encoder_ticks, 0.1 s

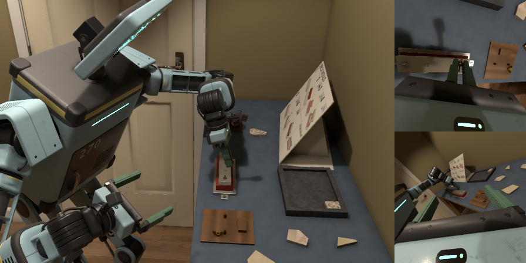R joints 43 49 3 119 -58 61 -25, 455 -222 1088, 27 96 -7, 90 -28 -34, 110. L joints 101 50 -71 128 -114 93 92, 472 191 945, 36 -5 -93, 29 -94 16, 11. Torso joints 403. Base. Camera 906 -839 1662, -41 77 -48, 88 47 0
2538,2608,2083,3403,1383,2744,1761,110,3197,2612,1242,3501,752,3106,3094,11,403,0,0,2048

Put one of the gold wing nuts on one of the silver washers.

2541,2609,2083,3404,1383,2744,1763,110,3207,2704,1252,3508,868,3136,3078,9,402,0,0,2048
